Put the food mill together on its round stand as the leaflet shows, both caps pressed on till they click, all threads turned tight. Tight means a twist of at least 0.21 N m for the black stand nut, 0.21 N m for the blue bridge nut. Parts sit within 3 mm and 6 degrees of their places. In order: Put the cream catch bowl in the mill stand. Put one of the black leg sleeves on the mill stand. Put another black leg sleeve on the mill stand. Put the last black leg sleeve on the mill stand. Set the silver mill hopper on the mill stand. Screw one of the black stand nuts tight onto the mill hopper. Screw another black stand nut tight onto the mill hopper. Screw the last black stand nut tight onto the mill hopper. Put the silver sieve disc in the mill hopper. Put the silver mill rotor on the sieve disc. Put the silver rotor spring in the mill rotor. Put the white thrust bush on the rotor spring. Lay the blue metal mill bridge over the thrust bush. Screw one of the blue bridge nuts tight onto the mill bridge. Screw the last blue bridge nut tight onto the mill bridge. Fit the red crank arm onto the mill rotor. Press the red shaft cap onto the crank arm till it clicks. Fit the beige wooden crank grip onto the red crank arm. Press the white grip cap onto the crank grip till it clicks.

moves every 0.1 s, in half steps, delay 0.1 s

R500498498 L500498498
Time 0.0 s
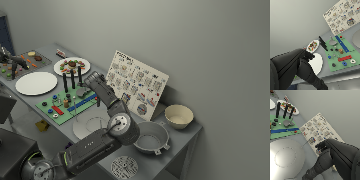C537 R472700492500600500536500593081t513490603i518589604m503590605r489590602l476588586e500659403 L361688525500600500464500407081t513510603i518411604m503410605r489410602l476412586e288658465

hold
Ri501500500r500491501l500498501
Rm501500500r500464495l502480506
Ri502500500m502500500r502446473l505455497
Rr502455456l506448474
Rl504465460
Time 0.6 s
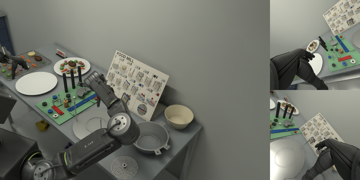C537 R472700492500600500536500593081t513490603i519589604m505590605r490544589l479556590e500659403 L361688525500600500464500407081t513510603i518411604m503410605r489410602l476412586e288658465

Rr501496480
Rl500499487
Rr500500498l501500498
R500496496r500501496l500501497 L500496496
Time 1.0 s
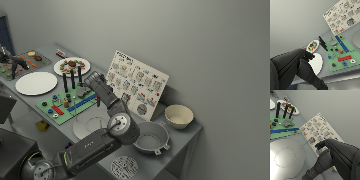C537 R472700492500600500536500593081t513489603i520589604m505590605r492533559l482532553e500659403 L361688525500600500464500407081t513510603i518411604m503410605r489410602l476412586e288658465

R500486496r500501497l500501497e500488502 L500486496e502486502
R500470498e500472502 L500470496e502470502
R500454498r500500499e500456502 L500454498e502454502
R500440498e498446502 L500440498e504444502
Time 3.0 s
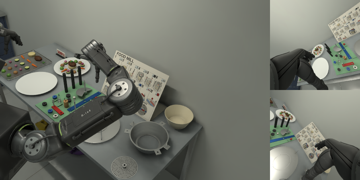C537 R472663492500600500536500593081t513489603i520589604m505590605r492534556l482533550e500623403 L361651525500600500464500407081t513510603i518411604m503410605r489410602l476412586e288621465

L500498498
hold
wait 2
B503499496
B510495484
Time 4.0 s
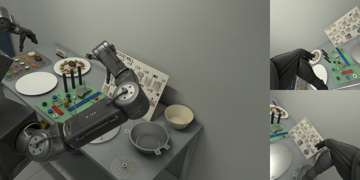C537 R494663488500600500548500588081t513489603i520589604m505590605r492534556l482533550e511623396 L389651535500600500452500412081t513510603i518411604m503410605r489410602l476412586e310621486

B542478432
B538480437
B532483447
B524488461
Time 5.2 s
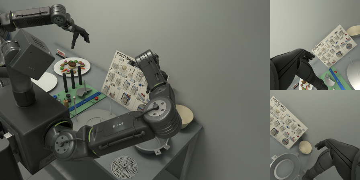C537 R532663474500600500566500575081t513489603i520589604m505590605r492534556l482533550e527623380 L440651543500600500434500425081t513510603i518411604m503410605r489410602l476412586e351621512

hold
hold
hold
hold
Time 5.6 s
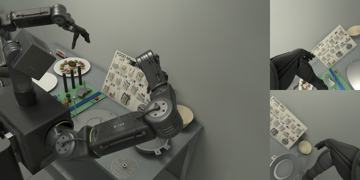C537 R532663473500600500566500575081t513489603i520589604m505590605r492534556l482533550e527622380 L439651542500600500434500425081t513510603i518411604m503410605r489410602l476412586e351621512

hold
R506508501t500503501i500495501m500497500 L497504508t500498501i500502501m500503500r500503500l500502501
R510518503502498498500t500508501i500489501m500492500 L490512521500498500500t500492501i500508501m500508500r500508500l500506503
R521538512506498495500t500511501i500486501m500488500 L481526546500494500500t500489501i500512501m500512500r500512500l500508504
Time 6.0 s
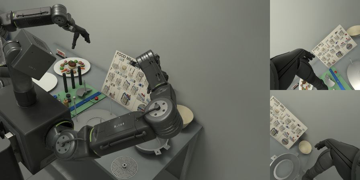C537 R533664474500600500566500575080t513492604i520584605m505587605r492534556l482533550e528623380 L439652544500600500434500425081t513508604i518414605m503413605r490413602l476414587e350622512

R533560520509496493500t500512500i500488500m500488500 L476542573500490500500t500488500i500512500m500512500r500512500
R548588531513496490500t500511500i500489500m500488500 L468562604500484500500t500488500i500511500m500512500r500512500l501506503e501546524
R559612540519492488500t500512500i500491500m500488500 L462580627500480500500t500488500i500511500m500512500r500512500l501509502e503554528
R567630545523492485500t500507500i500496500m500495500 L455594640502476500500i500504500m500502500r500507500l500509502e508562531
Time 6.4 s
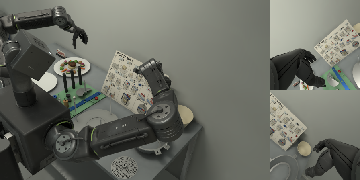C537 R540676479504600506564493576051t513506605i520569606m505571605r492534556l482533550e530629382 L435660558500600499440499420052t513493604i518429606m503429605r490429602l477423591e350628515

R570640546524490483500t500506500i500497500m500495500 L454602644502472500500t502473495i500514498m500507499r500505500l500509501e516562532
R567644545526488481500t500505500i500497500 L452610642502472500500t500497500i500503500m500504500l500503500e524560534
R565646545528488479500t501521496i499489498m500489497r500500498l500500499 L453616638502470500500t501483497i500511499m500508499r500502500l500503500
R564650547528488479500t500503500i500498500m500498500r499500500l501500500 L457624634502472500500t499510502i500496501m500501501
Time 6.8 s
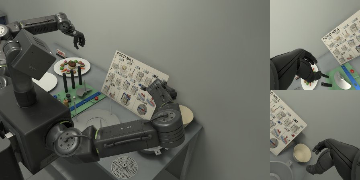C537 R550696486512598518559479578041t513513605i520565606m505567605r492534555l482533550e534638385 L429675579500600499450499413030t514478603i518437605m503434605r490433602l477431592e352635519

R562650547528488481500t500497500i500502500r500500501 L460630625504472502500i500497500m500499500l500501500
R556646546526488483500r500500501l500500501 L466632609504474502500
R549640543524490485500e493632543 L470630588504478502500m500499500
R538624536521492486500 L479616561502482500500
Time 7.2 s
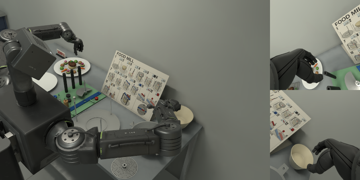C537 R562722496521592534550460577039t513514604i520565605m505565605r492534556l482533550e536662393 L423698600499600499465499406039t513486605i518435605m503434605r490434602l477432592e361645525

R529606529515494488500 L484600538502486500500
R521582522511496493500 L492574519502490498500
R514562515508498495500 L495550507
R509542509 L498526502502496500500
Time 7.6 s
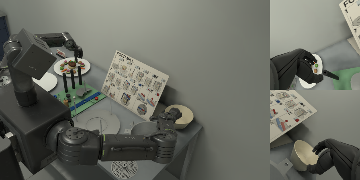C537 R566737501524588540546453576040t513513604i520565605m505565605r492534556l482533550e533677398 L421712606500600499471499404040t513486605i518435605m503434605r490434602l477432592e366651527

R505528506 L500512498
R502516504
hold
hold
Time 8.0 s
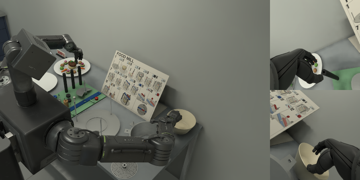C537 R567740502525588541545452575038t513515604i520565605m505565605r492534556l482533550e531680399 L420714606500600500472500404040t513486605i518435605m503434605r490434602l477432592e367652527

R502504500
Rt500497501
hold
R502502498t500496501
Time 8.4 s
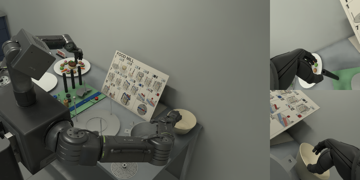C537 R567741502525588541545452575039t512514604i520565605m505565605r492534556l482533550e531681400 L421714606500600500472500404040t513486605i518435605m503434605r490434602l477432592e367652527

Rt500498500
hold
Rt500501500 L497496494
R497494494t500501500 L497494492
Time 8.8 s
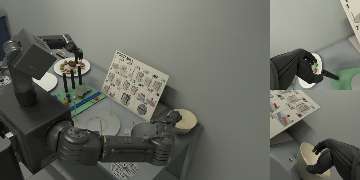C537 R567741502525588541545452575041t512512605i520565605m505565605r492534556l482533550e531681400 L421714606500600500472500404040t513486605i518435605m503434605r490434602l477432592e367652527

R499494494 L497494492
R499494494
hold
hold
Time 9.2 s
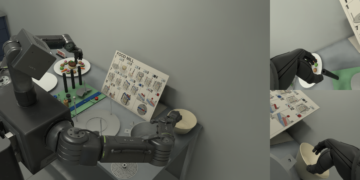C537 R567740501525588541545452575040t513513605i520565605m505565605r492534556l482533550e531681399 L420714605500600500472500404040t513486605i518435605m503434605r490434602l477432592e366651527

hold
R501492490502498500500
R504486479502496500500
R511482458502492500500
R518484442500488498500
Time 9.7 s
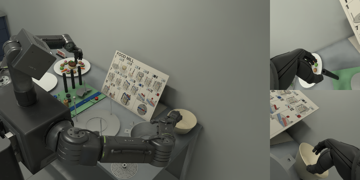C537 R567739501524587542545452575040t513513605i520565605m505565605r492534556l482533550e532680398 L420714606500600500472500404040t513486605i518435605m503434605r490434602l477432592e366651527

R520494441500486500500
R517506452
R511512473500494500500
R507514489
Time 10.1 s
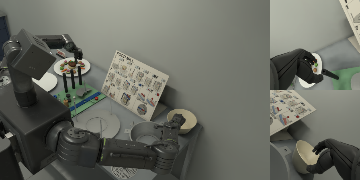C537 R570738492522587543540451578040t513513605i520565605m505565605r492534556l482533550e533680389 L420713605500600500472500404040t513486605i518435605m503434605r490434602l477432592e366651527

R504512498
hold
R500504498
hold
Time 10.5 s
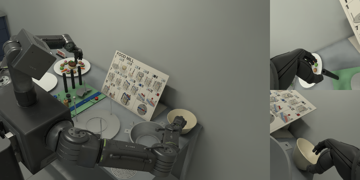C537 R571740491522587543539451578040t513513605i520565605m505565605r492534556l482533550e533682389 L420714605500600500472500404040t513486605i518435605m503434605r490434602l477432592e366651527

hold
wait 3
R498500500
hold
hold
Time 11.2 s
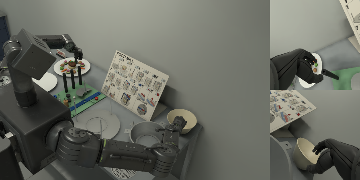C537 R571741491522587543539451578040t513513605i520565605m505565605r492534556l482533550e533682389 L420714605500600500472500404040t513486605i518435605m503434605r490434602l477432592e366651527

hold
R500506500
R502512502
R505526506502498500500
R507536509
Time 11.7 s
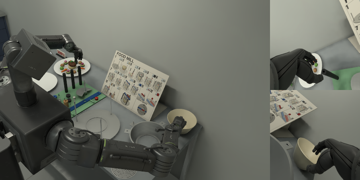C537 R571742492522587544539451578040t513513605i520565605m505565605r492534556l482533550e532684390 L420714605500600500472500404040t513486605i518435605m503434605r490434602l477432592e366651527

R505540511
R505538511500500500500
R503530510
R503520506
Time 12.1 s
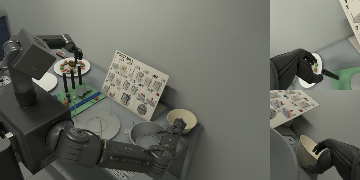C537 R572748494521587544538451578040t513513605i520565605m505565605r492534556l482533550e529690394 L420714605500600500472500404040t513486605i518435605m503434605r490434602l477432592e366651527

R502512502
R500504498
hold
hold
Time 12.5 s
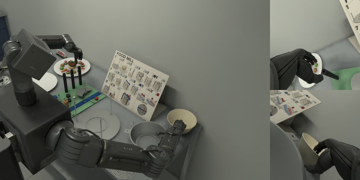C537 R572750495521587544538451578040t513513605i520565605m505565605r492534556l482533550e528692395 L420714605500600500472500404040t513486605i518435605m503434605r490434602l477432592e366651527

hold
Rt500503500i500497500m500497500
R500498498t500505500i500495500m500495500
Rt500505500m500495500
Rt500505500i500495500m500495500
Rt500505500i500495500m500495500
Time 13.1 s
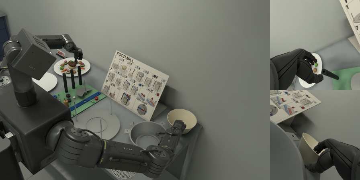C537 R573750495521587544538451578031t513517605i520561605m505561605r492534556l482533550e528692395 L420714605500600500472500404040t513486605i518435605m503434605r490434602l477432592e366651527

Rt500505500i500495500m500495500
Rt500505500i500495500m500495500
Rt500505500i500495500m500495500
Rt500505500i500495500m500495500
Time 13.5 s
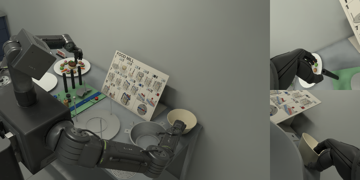C537 R573750495521587544538451578020t513522605i520555605m505555605r492534556l482533550e528692395 L420714605500600500472500404040t513486605i518435605m503434605r490434602l477432592e366651527

Rt500505500i500495500m500495500
Rt500505500i500495500m500495500
Rt500505500i500495500m500495500
Rt500506500i500495500m500495500
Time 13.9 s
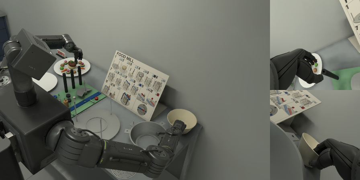C537 R573750495521587544538451578008t513528605i520549605m505549606r492534556l482533550e528692395 L420714605500600500472500404040t513486605i518435605m503434605r490434602l477432592e366651527

Rt500506500i500494500m500494500
Rt500506500i500495500m500500499
R500486498t501511496i499495498m500494497l501500499
R500472498t504532481i496484491m499484489r500500498l501500498
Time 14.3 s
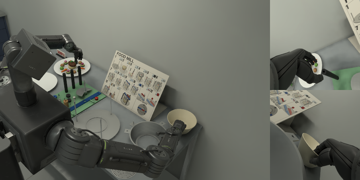C537 R573750495521587544538451578001t513532605i520545606m505546606r492534556l482533550e528692395 L420714605500600500472500404040t513486605i518435605m503434605r490434602l477432592e366651527

R498442498502496500500t508545463i494476484m498476483
R494416497502490500500t507539472i495479488m498479487r500500497l501500498
R479390494504480502500t506536475i495480488m499480487l501500498
R463376494504470502500t507538470i495476485m498477484r500500498
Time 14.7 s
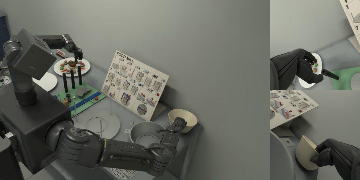C537 R572741495520587545536450579000t513536603i519545605m505546605r492534553l483533548e532682392 L421714605500600500472500404040t513486605i518435605m503434605r490434602l477432592e366651527

R441374493506460501500t508541465i494474483m498475481r500500498l500500498
R423380493506456501500t509544459i493472481m497473478r500500498l500500498
R405394493508452501500r500500498
R395406494508450503500t509543460r500500498l500500498
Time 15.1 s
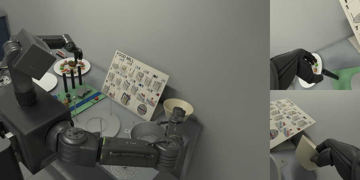C537 R563722495510586551519448583000t514537603i519545605m505545605r492533551l482533546e536668385 L420714605500600500472500404040t513486605i518435605m503434605r490434602l477432592e366651527

R387418495508448503500m497473479r500500498e503472473
R383428497508448503500e502480484
R379440496508448501500e501490490
R375448496508448501500r500501499l500501499e500498496
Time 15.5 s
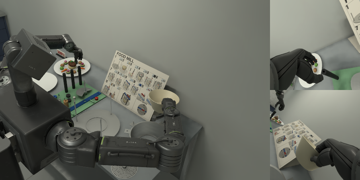C537 R545709495495583555497445583000t514537603i519545605m505545605r492533549l482533544e536663381 L420714605500600500472500404040t513486605i518435605m503434605r490434602l477432592e366652527

R371458496510448501500e500504502
R367466497510448503500e499510510
R361478496508448503500e498518522
R357486498508448503500t508543461r500501499l500501499e497522530
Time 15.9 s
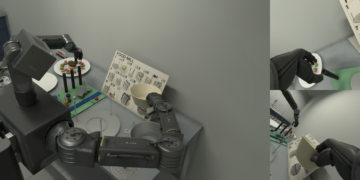C537 R524703494479581555475441577000t514537603i519545605m505545605r492534548l482534543e536664382 L420714605500600500472500404040t513486605i518435605m503434605r490434602l477432592e366651527

R355502496508452501500e496528539
R355514496508456501500e495534543
R359528496506466501500e493536545
R363546495504476502500r499501499e491542543
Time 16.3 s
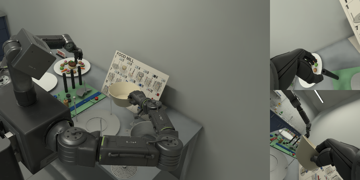C537 R500704494465579551457438566000t514537603i519545605m505545605r492535547l482535543e536668387 L420714605500600500472500404040t513486605i518435605m503434605r490434602l477432592e366651527

R373566496504486502500
R387584495
R405604495
R425616494
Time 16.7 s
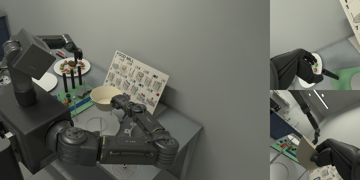C537 R480715494460578549452437561000t514537603i519545605m505545605r491536547l482535542e533678393 L420714605500600500472500404040t513486605i518435605m503434605r490434602l477432592e366651527

R447618496
R465610496
R481590496500500500500
R491570495
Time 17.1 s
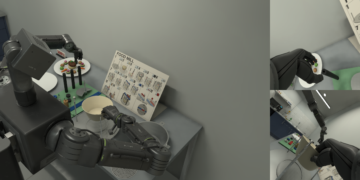C537 R472733494460577549452437561000t514537603i519545605m505545605r491536547l482535542e528693395 L420714606500600500472500404040t513486605i518435605m503434605r490434602l477432592e366651527

R496546496
R500530496
R500516498
R500508496t508543462m497473478
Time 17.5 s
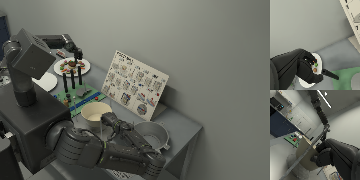C537 R471741494460577549452437561000t514537603i519545605m505545605r491536547l482535542e525697395 L420714605500600500472500404040t513486605i518435605m503434605r490434602l477432592e366651527

hold
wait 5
R502498496
hold
hold
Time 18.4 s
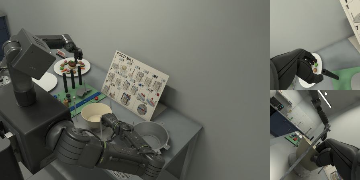C537 R471742494460578549452437561000t514537603i519545605m505545605r491536547l482535542e525698394 L420714605500600500472500404040t513486605i518435605m503434605r490434602l477432592e366651527

Rt507542463
hold
hold
R500500498502500500500
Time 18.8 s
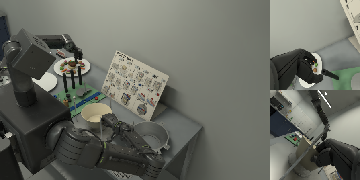C537 R471742494460578549452437561000t513536603i519545605m505545605r491536547l482535542e525698394 L420714605500600500472500404040t513486605i518435605m503434605r490434602l477432592e366651527

R500504496
R497506494504500500500
R497508494504500500500
R497508494506500499500
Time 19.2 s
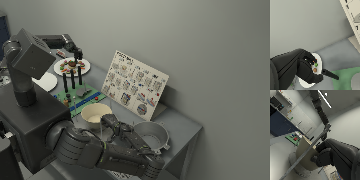C537 R471743494460577550452436560000t513536603i519545605m505545605r491536547l482535542e524699394 L420714605500600500472500404040t513486605i518435605m503434605r490434602l477432592e366651527

R497510494
R497510494504500498500
R497510492504500498500
R497510494
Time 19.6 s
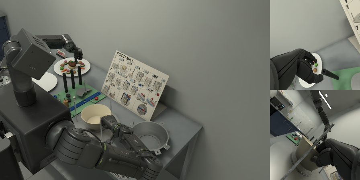C537 R470745493461576551451436559000t513536603i519545605m505545605r491536547l482535542e523701393 L420714605500600500472500404040t513486605i518435605m503434605r490434602l477432592e366651527

R497510494
R498510496
R500510496
R500510498
